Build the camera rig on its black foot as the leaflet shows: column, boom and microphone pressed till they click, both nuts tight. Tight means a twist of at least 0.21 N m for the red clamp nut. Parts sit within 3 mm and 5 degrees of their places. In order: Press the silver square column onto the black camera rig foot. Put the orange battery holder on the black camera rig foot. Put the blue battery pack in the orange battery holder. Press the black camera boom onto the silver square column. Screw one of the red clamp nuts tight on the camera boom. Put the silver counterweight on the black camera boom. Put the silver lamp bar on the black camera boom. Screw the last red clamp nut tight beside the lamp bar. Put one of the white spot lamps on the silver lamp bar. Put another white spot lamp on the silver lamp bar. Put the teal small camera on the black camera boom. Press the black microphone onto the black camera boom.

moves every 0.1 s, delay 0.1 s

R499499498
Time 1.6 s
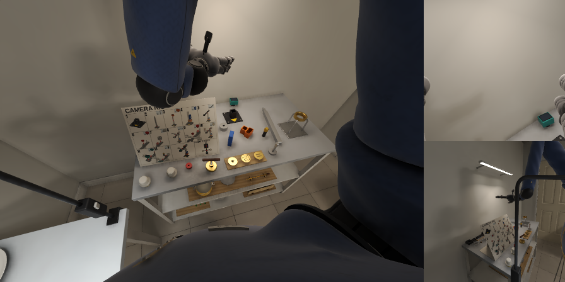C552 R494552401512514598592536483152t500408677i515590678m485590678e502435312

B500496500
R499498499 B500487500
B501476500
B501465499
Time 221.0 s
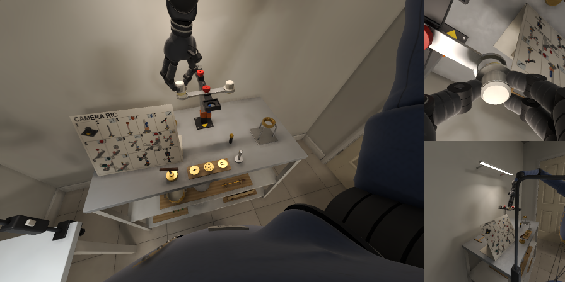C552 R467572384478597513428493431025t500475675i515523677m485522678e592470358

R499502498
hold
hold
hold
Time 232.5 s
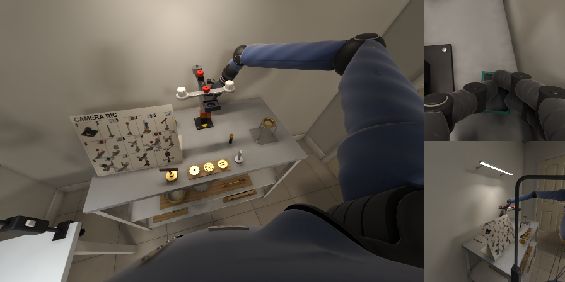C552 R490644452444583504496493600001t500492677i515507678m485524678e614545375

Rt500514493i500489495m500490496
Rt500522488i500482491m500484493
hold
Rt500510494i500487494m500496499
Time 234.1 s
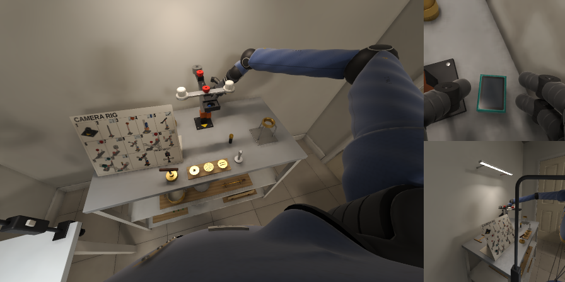C552 R491640449436576511516500599057t500459676i515539679m485539678e626552368

hold
hold
R499498499
hold
hold
R499498499
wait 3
R500506499500499499500
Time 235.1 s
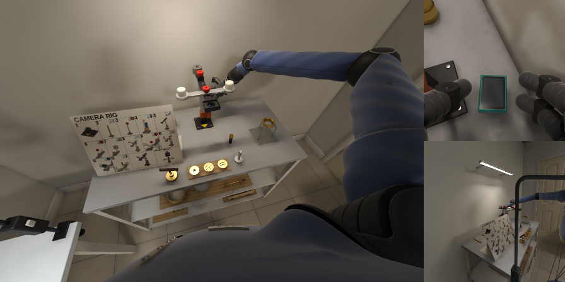C552 R492640449435575511517500599056t500460676i515539678m485539678e627552368

R500514500e494505504
R500520500e495508503
R501521500e496510503
R501514499500500500500e498508500
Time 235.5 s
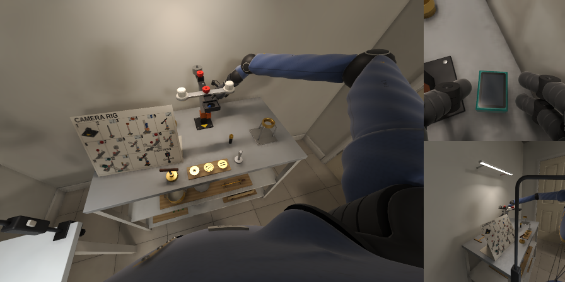C552 R492647450436576510516500599056t500460676i515539678m485539678e625555369

Re499505500
hold
hold
R499501499t500504500i500496500m500496500
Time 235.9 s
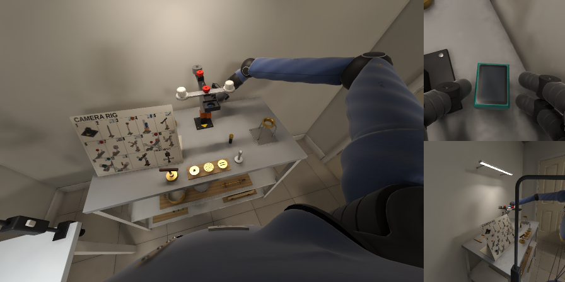C552 R492650450435576510515500599056t500460676i515539678m485539678e625556369

R499503499t500505500m500495500
R499502499t500505500i500495500
Rt500505500i500496500m500495500
Rt500505500i500496500m500495500
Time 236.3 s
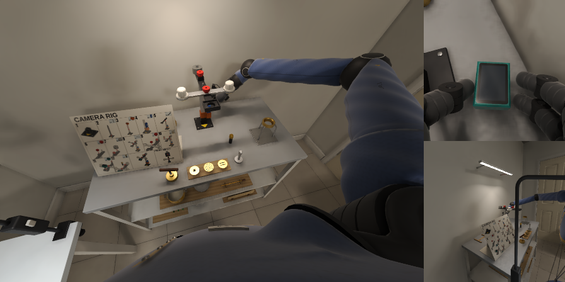C552 R492651450435576510516500599047t500465676i515534678m485534678e625557369

Rt500499500i500496500
Ri500496500m500496500
Ri500496500m500501500
Ri500496500
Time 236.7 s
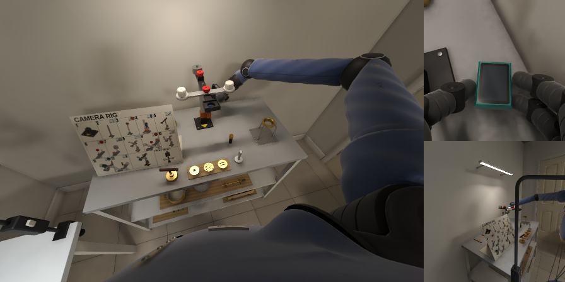C552 R492651450435576510516500599042t500465677i515529678m485530678e625556369

Ri500496500m500502500
Ri500501500
Rt500510497i500494498m500492498
Rt500521494i500486496m500484496
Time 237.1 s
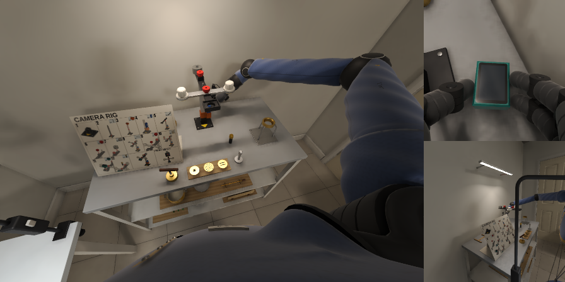C552 R492651450435576510516500599042t500465676i515528678m485531678e625556369

Rt500527491i500480493m500480494
Ri500479493
R500495499t500525491i500478493m500480494
R500491499
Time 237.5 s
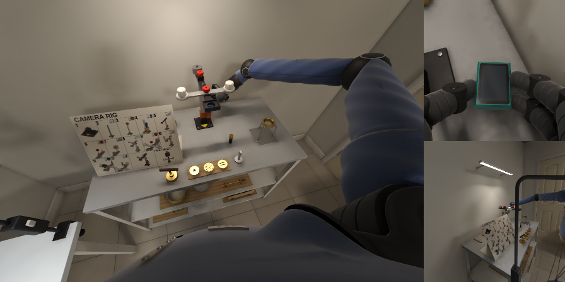C552 R492651450435576510516500599036t500469676i515527677m485528677e625556369

R503480498
R508470496
R515461493
R520455490e520478488
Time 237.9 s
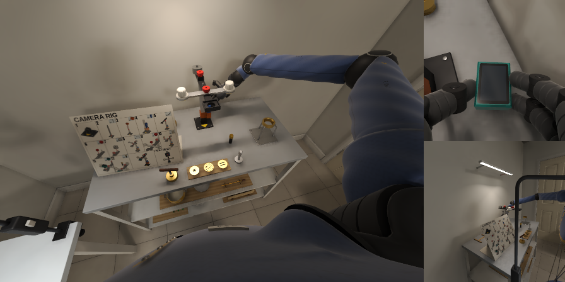C552 R495642449435576510516500599036t500469676i515527678m485528677e630552366

R523451489e521475485
R522450487e521478484
R521451486e519481484
R519449485e518481484
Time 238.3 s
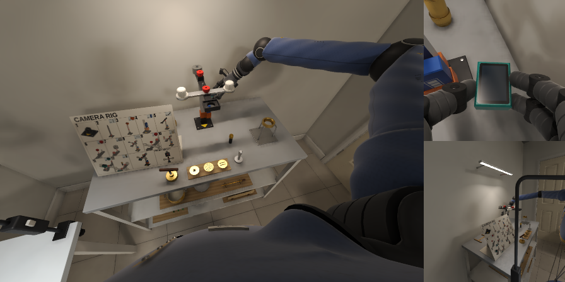C552 R505621444435576511516500599036t500469676i515527678m485527677e640541358

R516449482499497500500e514482486
R513448480499495500500e513482487
R510449479499495500500e510480488
R506448476500494499500
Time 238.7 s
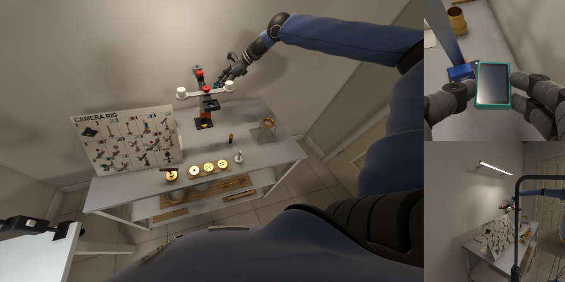C552 R512597435435575508511500599036t500469676i515527678m485527677e646533352

R503449474500493499500
R500451471499492500500
R498453469499492500500
R496455465499493500500e504483492
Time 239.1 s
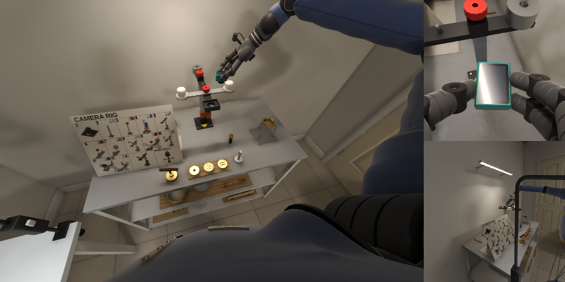C552 R513579425435576502503499600036t500469676i515527678m485527677e649526348

R493459461499493500500e504484492
R491465457499493500500e503488493
R487474454499493500500e503492494
R483482453499492500500e502494496
